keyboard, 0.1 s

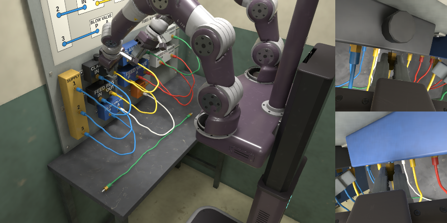R -129 565 1146, -59 79 -15, 49 51 71, 13. L -203 563 1040, -14 85 50, 53 -36 77, 13. Base. Camera 1693, 2 59 81, 100 -3 0

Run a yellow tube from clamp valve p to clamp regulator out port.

R> a1 r1 w2 x13 L> a2 w2 x13
